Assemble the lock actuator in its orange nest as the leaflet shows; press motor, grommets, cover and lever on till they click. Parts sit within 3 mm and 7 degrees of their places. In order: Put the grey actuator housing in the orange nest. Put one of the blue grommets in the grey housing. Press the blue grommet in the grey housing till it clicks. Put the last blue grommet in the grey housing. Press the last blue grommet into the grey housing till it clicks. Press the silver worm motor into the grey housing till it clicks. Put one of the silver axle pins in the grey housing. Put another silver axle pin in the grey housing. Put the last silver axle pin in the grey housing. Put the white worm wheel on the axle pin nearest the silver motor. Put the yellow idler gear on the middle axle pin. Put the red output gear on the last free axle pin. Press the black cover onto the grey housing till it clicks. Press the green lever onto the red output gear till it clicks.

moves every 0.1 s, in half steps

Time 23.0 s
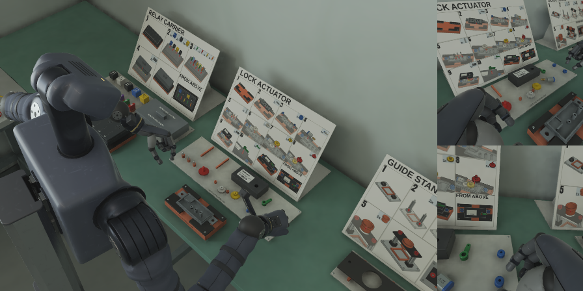C547 R544831472487589543594497533015t515526625i516567625m506544574r490540566l479539560e479803379 L460814525523581446408500460014t515474625i516433625m506456574r490460566l478461560e347763537

R500508500
hold
R500502500
hold
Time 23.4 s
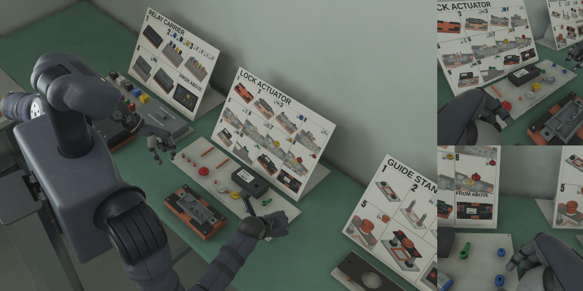C547 R544832472487589543594498533015t515525624i516568625m506544574r490540566l479539560e479803379 L460814525523581446408500460014t515474625i516433625m506456574r490460566l478461560e347763537

hold
R502506507
R506514514
R506522514
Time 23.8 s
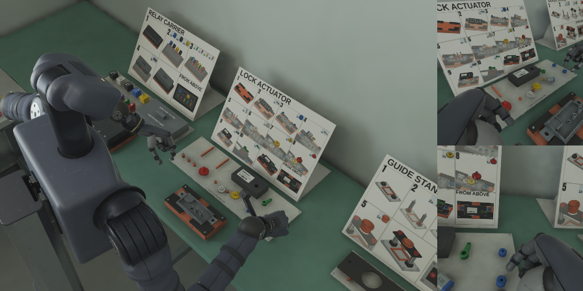C547 R544834473487589543594498533015t515525624i516568625m506544574r490540566l479539560e479803380 L460814525523581446408500460014t515474625i516433625m506456574r490460566l478461560e347763537

R505526510
R500524506
R499516501
R500508500
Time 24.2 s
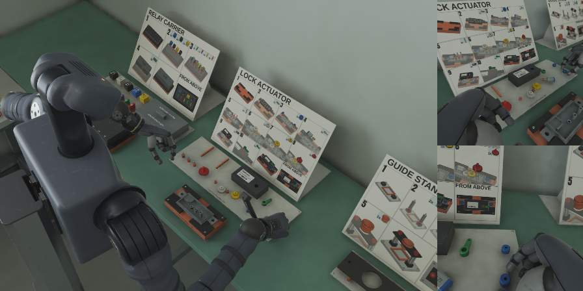C547 R545839475487589543594498533015t515525624i516568625m506544574r490540566l479539560e479803382 L460814525523581446408500460014t515474625i516433625m506456574r490460566l478461560e347763537

hold
R500500500500500503500
hold
hold
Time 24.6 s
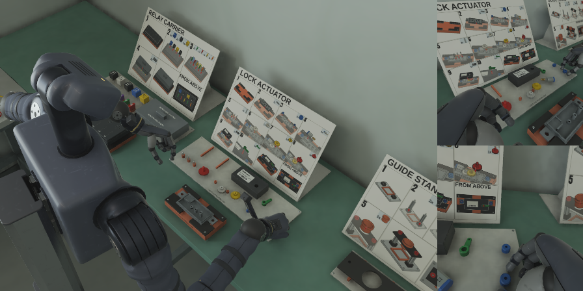C547 R545839475486589543594499533015t515525624i516568625m506544574r490540566l479539560e479803382 L460814525523581446408500460014t515474625i516433625m506456574r490460566l478461560e347763537

Rt500505500i500497500
Ri500496500
Rt500505500
Rt500504500i500496500
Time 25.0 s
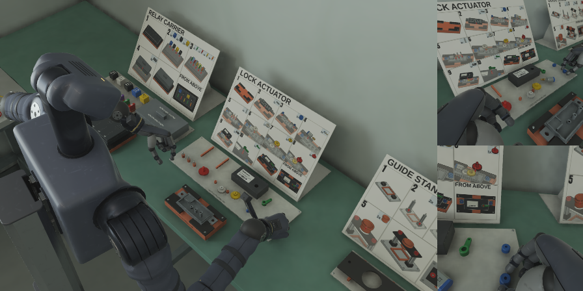C547 R545839475486589543594499533008t515531624i516564625m506544574r490540566l479539560e479803382 L460814525523581446408500460014t515474625i516433625m506456574r490460566l478461560e347763537

Rt500504500i500496500
Rt500504500i500496500
Rt499500500i500499500
Rt500504499i500496499m500500499r500500499l500500499
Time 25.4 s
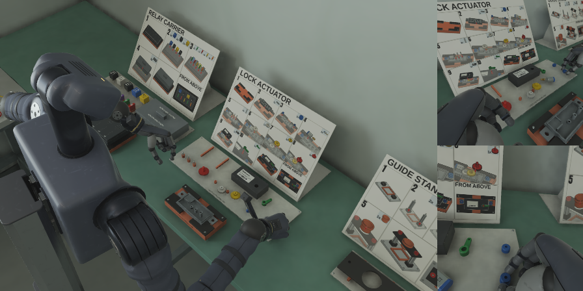C547 R545839475486589543594499533006t515532625i516562626m506544574r490540566l479539560e479803382 L460814525523581446408500460014t515474625i516433625m506456574r490460566l478461560e347763537

Rt501509497i501492497m500500497r500500497l500500498
R500502500t502512496i502489496l501500497
R500498500m500500497r500500497
R499480501t501511497m500500497r500500497l501501497
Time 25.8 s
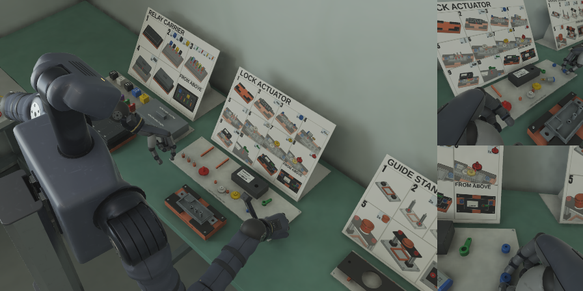C547 R545839475486589543594499533003t515534624i516560625m506544571r490540563l479539557e479803382 L460814525523581446408500460014t515474625i516433625m506456574r490460566l478461560e347763537

R492462503i501490497m500500497r500500497
R462460517m500500497r500500497l500500498
R432468529500496500500m500500497r500500497l500500498e479506502
R413478537499494499500e481504496
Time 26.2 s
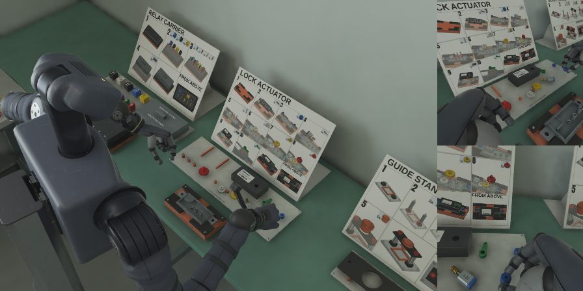C547 R535831479486589543594498535003t515534624i516561625m507544567r490540559l479540554e477804383 L460814525523581446408500460014t515474625i516433625m506456574r490460566l478461560e347763537

R408490540500494500500m500500497r500501498l500501498e487502496
R407496541501492501500e489502498
R408496540500492500500m500500497r499501498e496500502
R405494540500492500500m500501498r499501499l500501499e503500506
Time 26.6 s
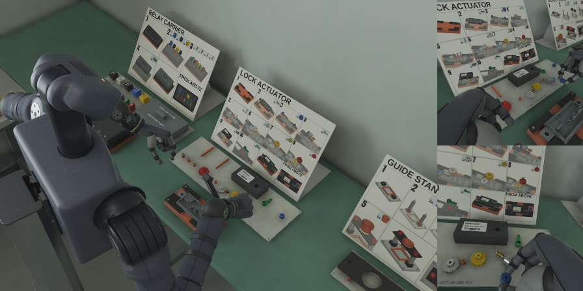C547 R514830488484589542592498539004t515534624i516561625m507544564r490541557l479540552e474804382 L460814525523581446408500460014t515474625i516433625m506456574r490460566l478461560e347763537

R405494540500492500500e503500511
R407494541500492500500e509500517
R407494541501492501500t502511497r500502499l500501499e516500524
R406496538500492503500e497504530
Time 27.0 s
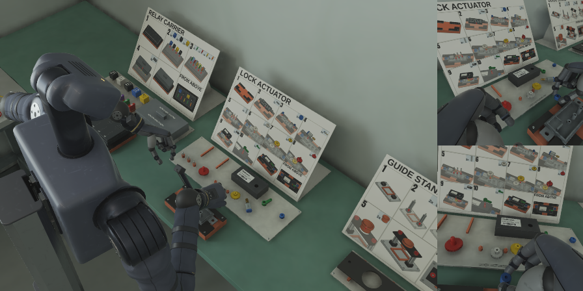C547 R493829497481589541590498544004t515534624i516561625m507545563r490543556l478542551e476804386 L460814525523581446408500460014t515474625i516433625m506456574r490460566l478461560e347763537

R409496538499494501500e471506536
R413500537499494501500
R420508532500494500500
R448518520
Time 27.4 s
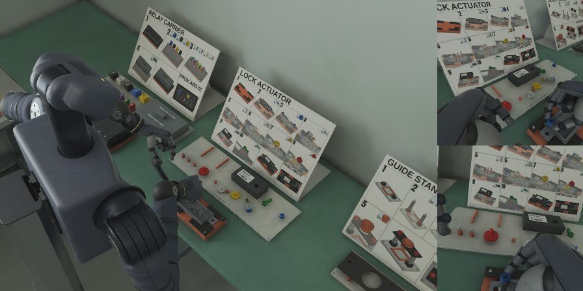C547 R475829504480589540588498548004t515534624i516561625m507545563r490543556l478542551e468805393 L460814525523581446408500460014t515474625i516433625m506456574r490460566l478461560e347763537

R478524509
R496520502
hold
hold
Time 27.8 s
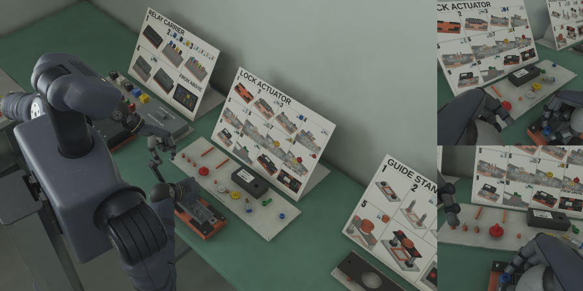C547 R474833505479589540588498548004t515534624i516561625m507545563r490543556l478542551e466806394 L460814525523581446408500460014t515474625i516433625m506456574r490460566l478461560e347763537

hold
hold
R499500499501500499500
R496502499503500497500
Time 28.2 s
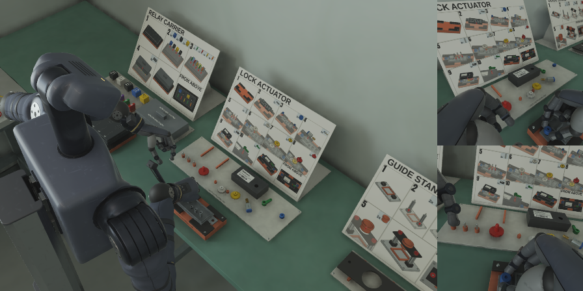C547 R474833505480589541588498548004t515534624i516561625m507545563r490543556l478542551e466806393 L460814525523581446408500460014t515474625i516433625m506456574r490460566l478461560e347763537

R496504499
R500506500
R500506500
R501504499
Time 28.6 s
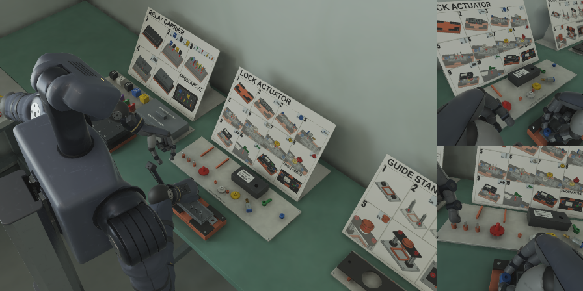C547 R473834505481589541588497548004t515534624i516561625m507545563r490543556l478542551e465806393 L460814525523581446408500460014t515474625i516433625m506456574r490460566l478461560e347763537

R501502499
R500502500
hold
hold
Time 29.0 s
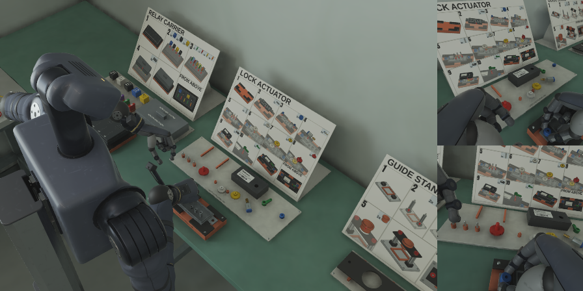C547 R473834505481589541588497548004t515534624i516561625m507545563r490543556l478542551e465806393 L460814525523581446408500460014t515474625i516433625m506456574r490460566l478461560e347763537

R500500500496500496500
R499496501490500488500
R497496503490500488500
hold
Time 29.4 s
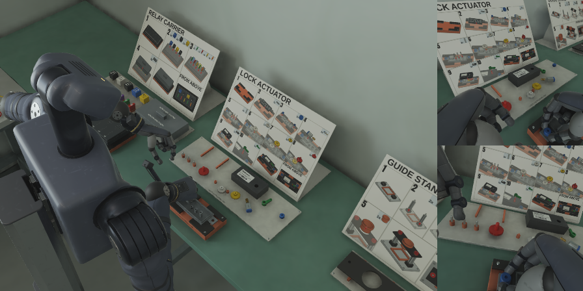C547 R473834505487592536587494548004t516534624i516561625m507545563r490543556l478542551e464806395 L460814525523581446408500460014t515474625i516433625m506456574r490460566l478461560e347763537

R500502500499500499500
R501504499
hold
R500502500
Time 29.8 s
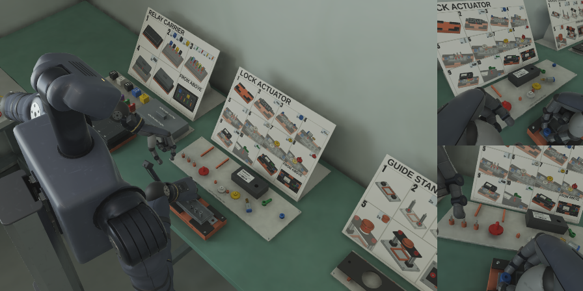C547 R474834505487592536587494548004t516534624i516561625m507545563r490543556l478542551e464806396 L460814525523581446408500460014t515474625i516433625m506456574r490460566l478461560e347763537

hold
Rt500510497
hold
Rt500505499i501494499
Rt501500500i500499500
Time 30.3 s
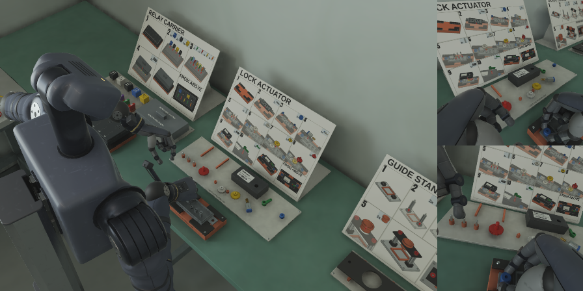C547 R474834505487592536587494548004t516534624i515561625m507545563r490543556l478542551e464806396 L460814525523581446408500460014t515474625i516433625m506456574r490460566l478461560e347763537

Rt500498500i500501500
Rt500497500i500502499
Rt500496500i500503499
Rt500496500
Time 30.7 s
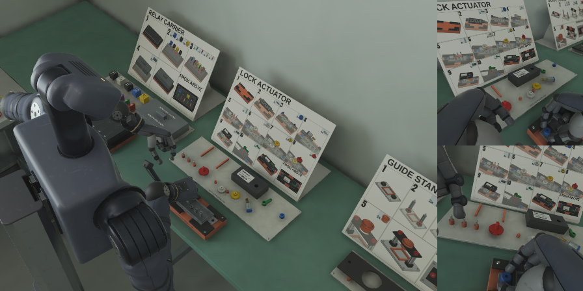C547 R474834505487592536587494548006t516534624i515564625m507545563r490543556l478542551e464806396 L460814525523581446408500460014t515474625i516433625m506456574r490460566l478461560e347763537

Rt500495500
Rt500494501i500499500
R500494500t499494501
R500484500504500501500e507500498
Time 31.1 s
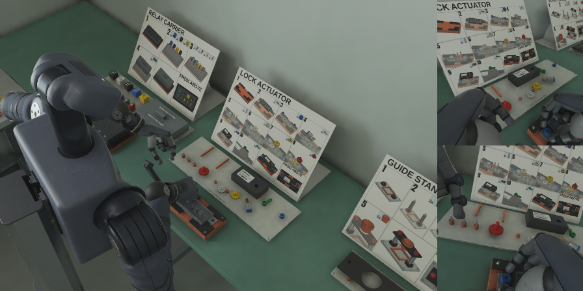C547 R474834505487592536587494548009t517531624i515565625m507545563r490543556l478542551e464806396 L460814525523581446408500460014t515474625i516433625m506456574r490460566l478461560e347763537

R504478501506500503500t499495501e511500497
R513480507507500504500i500501500m500498503r500498503l500498503
R520490511507500504500t499500500m500498505r500499503l500499503
R520502511507500504500m500499508r500498506l501498506
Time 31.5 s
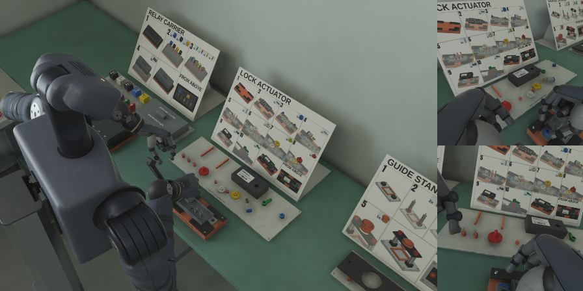C547 R476830507484590541587494548013t515527624i515565625m507543566r490542558l478541553e467806396 L460814525523581446408500460014t515474625i516433625m506456574r490460566l478461560e347763537

R516508507i500500501r500500504l501499504
R507510504503500500500m500500504r500500502l500500503
R501512501t500501500m500500502r500500502l500500502
R500512500m499500502r500500502
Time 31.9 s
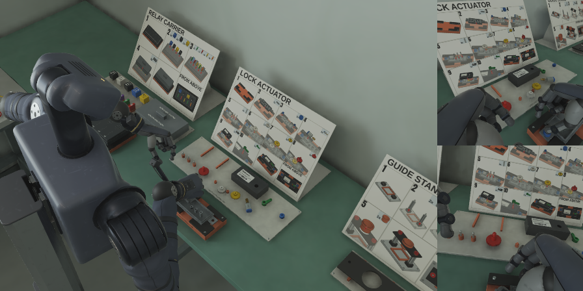C547 R478831508484589543587493548011t515528624i515566626m507543572r490541562l478540557e468805395 L460814525523581446408500460014t515474625i516433625m506456574r490460566l478461560e347763537

R500514500r500500502
Rm500501501r500500502l501500501
Rr500499501
Rt498499501r500499501
Rl500499500
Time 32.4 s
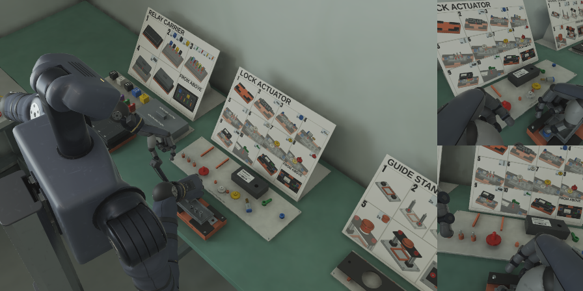C547 R478831507483589543587493548011t516529624i516566626m507544573r490541565l479540559e468805395 L460814525523581446408500460014t515474625i516433625m506456574r490460566l478461560e347763537

R501502501t498496501i499503500
R503482500t498495500m500500501r500500501
R525468494500502500500t498494500l500500501
R562468481500504500500t500499500e541496486
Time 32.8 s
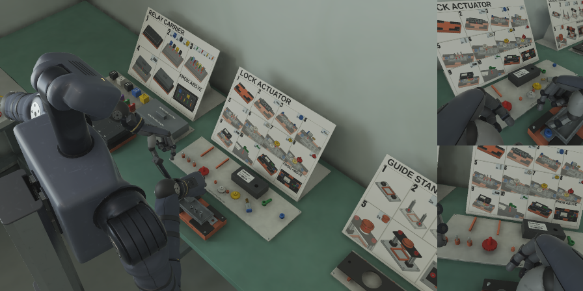C547 R482827507484589543588494547017t514524625i515568626m507544574r490540566l478539560e469805395 L460814525524581446408500460014t515474625i516433625m506456574r490460566l478461560e347763537

R588482467500504500500e556492476
R599496464499506501500e556490470
R602504464500506503500
R601504466500508503500
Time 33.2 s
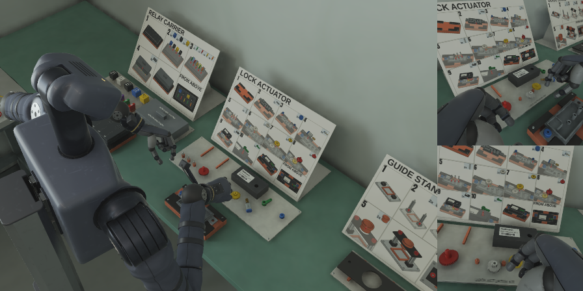C547 R503826499484589543590495543016t515525625i515568626m507544574r490540566l478539560e481803389 L460814525523581446408500460014t515474625i516433625m506456574r490460566l478461560e347763537

R598504466499508501500
R598504466499508501500
R599506464499508501500e552480474
R602506464499506501500
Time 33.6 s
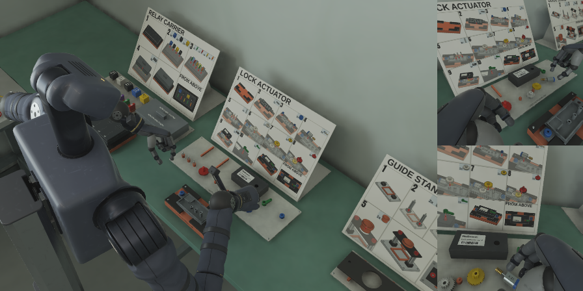C547 R525827491486589543592496538016t515525625i515568626m507544574r490540566l478539560e491800383 L460814525524581446409500460014t515474625i516433625m506456574r490460566l478461560e347763537

R602506464499506501500
R601504466499508501500
R597504467500508500500
R590508469501508501500
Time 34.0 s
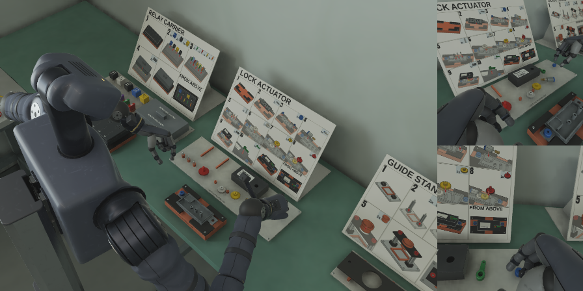C547 R547829484487589543594498533016t515525625i515568626m507544574r490540566l478539560e501795379 L460814525523581446408500460014t515474625i516433625m506456574r490460566l478461560e347763537

R571514474
R545520484
R520520491
R506510497
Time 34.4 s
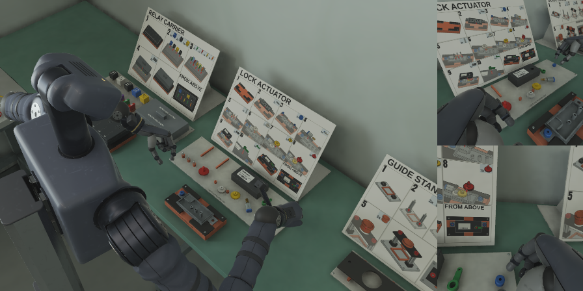C547 R556832481487589544595498532016t515525625i515568626m507544574r490540566l478539560e504793378 L460814525523581446408500460014t515474625i516433625m506456574r490460566l478461560e347763537

hold
hold
hold
R502508507
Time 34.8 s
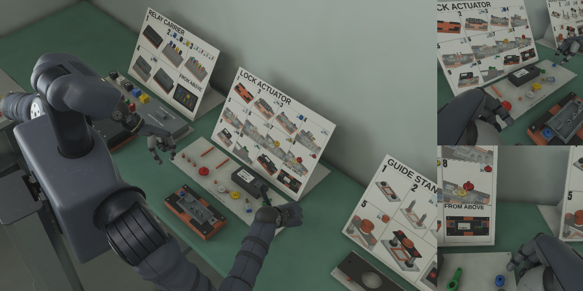C547 R556833481487589544595498532016t515525625i515568626m507544574r490540566l478539560e504793378 L460814525523581446408500460014t515474625i516433625m506456574r490460566l478461560e347763537

R505516515
R505522515499502501500
R503526511e502500516
R502524507
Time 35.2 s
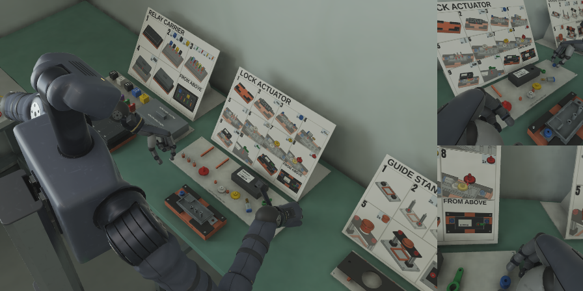C547 R556837484487589543595499531016t515525625i515568626m507544574r490540566l478539560e504793382 L460814525523581446408500460014t515474625i516433625m506456574r490460566l478461560e347763537

R501516501
R500508497
hold
R500500500
hold
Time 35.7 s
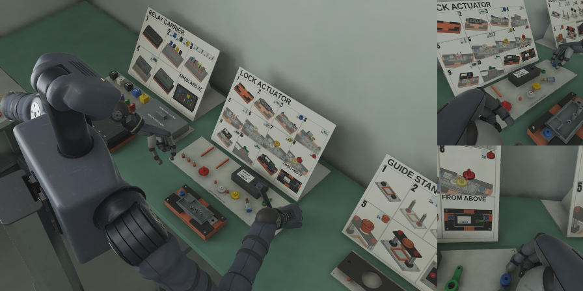C547 R557839484487589544595499531016t515525625i515568626m507544574r490540566l478539560e504793383 L460814525523581446408500460014t515474625i516433625m506456574r490460566l478461560e347763537

Rt500506500i500494500
Rt501507500i501493500
Rt500507500i501493500
Rt500506500i501493500
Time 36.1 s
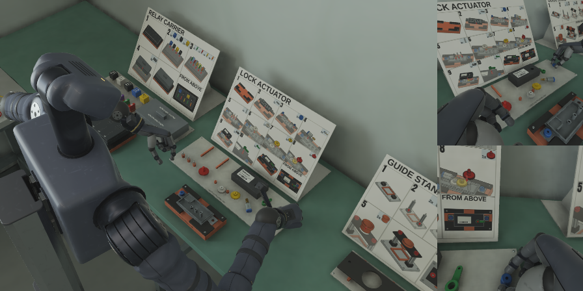C547 R557839484487589544595499531007t515531625i516562626m507544574r490540566l478539560e504793383 L460814525523581446408500460014t515474625i516433625m506456574r490460566l478461560e347763537

Rt500506500i501493500
Rt500504498i500495498
Rt501508497i501492497m500500498r500500498l501500498
Rt501512495i502488495m500500497r500500497
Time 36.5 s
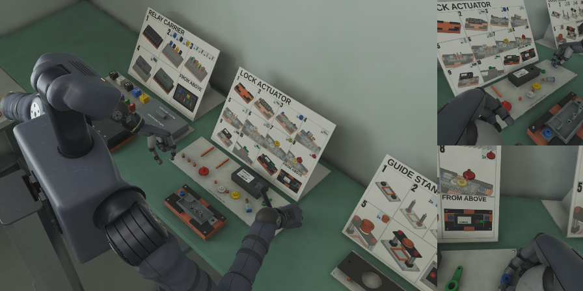C547 R557839484487589544595499531004t515532625i516560626m507544573r490540565l479539559e504793383 L460814525523581446408500460014t515474625i516433625m506456574r490460566l478461560e347763537

R500498500t502513496m500500497r500500497l501500497
R497480500m500500497r500500497l501500497
R489462498m500500497r500500497
R457460496500496500500m500500497r500500497l500500498
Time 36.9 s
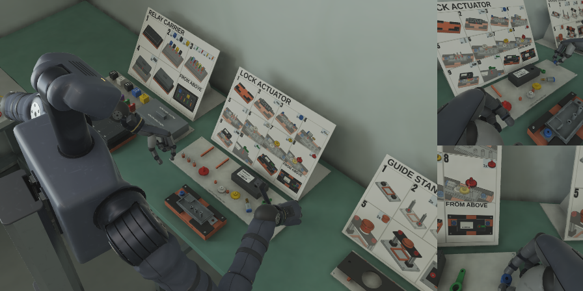C547 R554834484487589544595499531004t515533624i516559626m507544569r490540561l479539556e504793382 L460814525523581446408500460014t515474625i516433625m506456574r490460566l478461560e347763537

R422466493500492500500m500500497r500500497l500500498
R402478490500490500500
R398488489500490500500m500500497r500501497l500501498
R395492489500490500500e462512470
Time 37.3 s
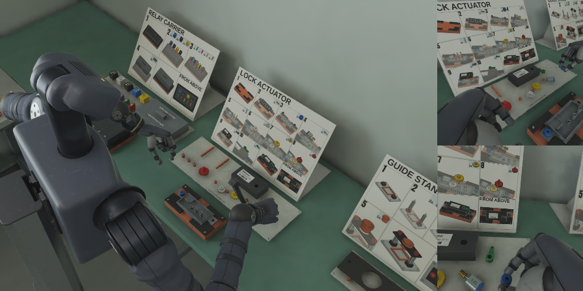C547 R536830482485589543593498537004t515533624i516559626m507544567r490540559l479539553e497796375 L460814525523581446408500460014t515474625i516433625m506456574r490460566l478461560e347763537

R395494489499490501500m500500497l500501498e464510471
R396494491499490501500m500500497r499501499
R396494491501490501500
R402498490501490501500
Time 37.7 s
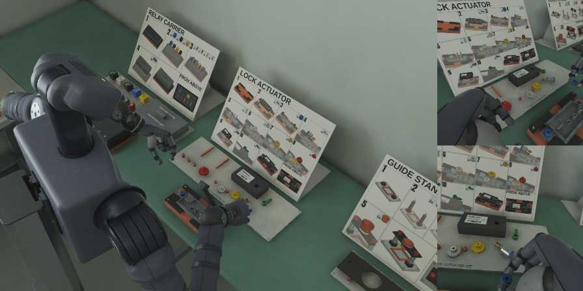C547 R510828479481589541590498544004t515533624i516559626m507544563r490542557l478540552e487798369 L460814525523581446408500460014t515474625i516433625m506456574r490460566l478461560e347763537

R412506491499492501500m500501499r500501499l500501499
R442518495
R474526498500498500500
R493518499
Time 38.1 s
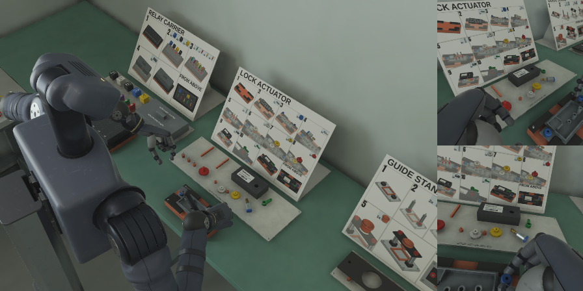C547 R500832478480589540588499547005t515533624i516559626m507545562r490542556l478541551e479800367 L460814525523581446408500460014t515474625i516433625m506456574r490460566l478461560e347763537

R499508499
hold
R500500500
hold
R501502501501500499500
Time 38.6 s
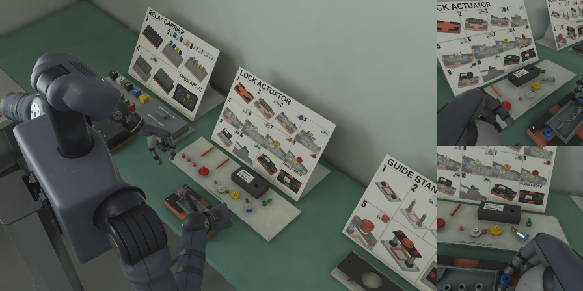C547 R499832478480589540588499547005t515533624i516559626m507545562r490542556l478541551e479800367 L460814525523581446408500460014t515474625i516433625m506456574r490460566l478461560e347763537

R501506501
R500506500501500499500
R500504500e504498496
R500506500
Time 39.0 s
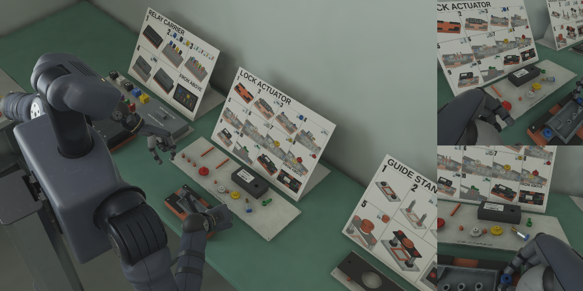C547 R500833478480589541588498547005t515533624i516559626m507545562r490542556l478541551e479800366 L460814525523581446408500460014t515474625i516433625m506456574r490460566l478461560e347763537

R501506499
hold
hold
hold
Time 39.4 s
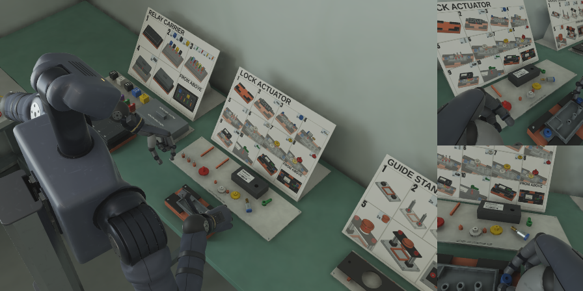C547 R500834478481589541588497547005t515533624i516559625m507545562r490542556l478541551e479800366 L460814525523581446408500460014t515474625i516433625m506456574r490460566l478461560e347763537

Rt501506498i501494498
Rt500499500i500499500
Rt500498500i500501500
Rt500497500i500503500
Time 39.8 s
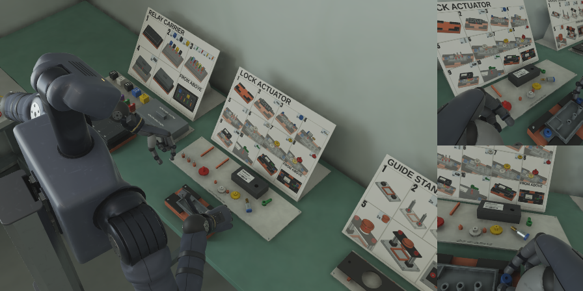C547 R500834478481589541588497547006t516532624i516561626m507545562r490542556l478541551e479800366 L460814525523581446408500460014t515474625i516433625m506456574r490460566l478461560e347763537

Rt500496500i500503499
Rt499495500i499503499
Rt499494501i499502500
Rt499494501
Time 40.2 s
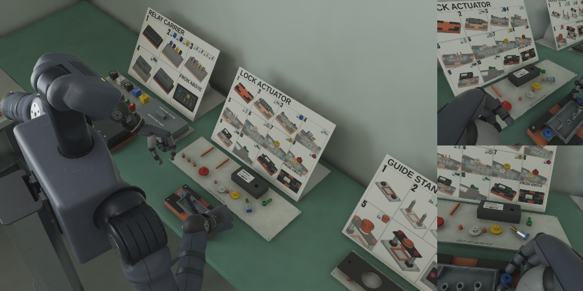C547 R500834478481589541588497547009t516531623i515564625m507545562r490542556l478541551e479800366 L460814525523581446408500460014t515474625i516433625m506456574r490460566l478461560e347763537

R499494499t499493501
R499484499501500499500t499493501i500501500
R503478503503500497500t498493501
R512478508501500496500t499500500i500501500m500499504r500500503l500500502
